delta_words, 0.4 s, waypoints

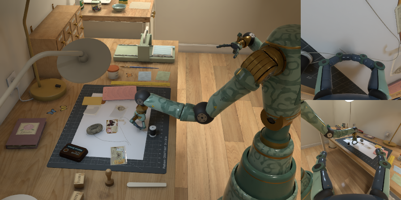R 349 695 1441, -74 7 -66, -66 -17 73, 83, tips 0 -50 96, 0 49 97. L -55 932 1175, -14 99 10, -78 -17 60, 0, tips 0 4 83, 0 -3 83. Camera 940, 0 56 83, 100 0 0

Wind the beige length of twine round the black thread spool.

R right 0 tipaway 0 L right 0 open 23t500514502i500485501
